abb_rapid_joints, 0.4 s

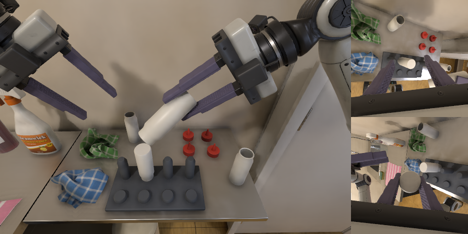R joints 69 29 -33 109 96 -88 -106, 433 -5 1198, 9 78 -62, 2 -62 -78, 45. L joints 81 49 -40 109 96 -101 -99, 465 178 1186, 31 -42 -85, 28 -82 50, 76. Torso joints 394. Base. Head 0 37. Camera 157 0 1377, 80 0 -60, 0 -100 0
T_ROB_R: MoveAbsJ [68.9,29.2,-33.3,108.6,96.3,-87.9,-106.2], vmax, fine, tool0;
T_ROB_R: g_MoveTo 44.7;
T_ROB_L: MoveAbsJ [81.0,49.4,-40.0,108.9,96.1,-101.4,-99.4], vmax, fine, tool0;
T_ROB_L: g_MoveTo 75.7;
Set_torso [394.4];
Set_base [0.0,0.0,0.0];
Set_head [0.0,37.2];

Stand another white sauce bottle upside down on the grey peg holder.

T_ROB_R: MoveAbsJ [73.3,26.0,-37.6,105.4,94.1,-92.5,-119.7], vmax, fine, tool0;
T_ROB_R: g_MoveTo 39.8;
T_ROB_L: MoveAbsJ [87.0,50.3,-50.5,109.4,89.2,-102.3,-110.8], vmax, fine, tool0;
Set_torso [395.3];
Set_base [-0.2,0.0,0.0];
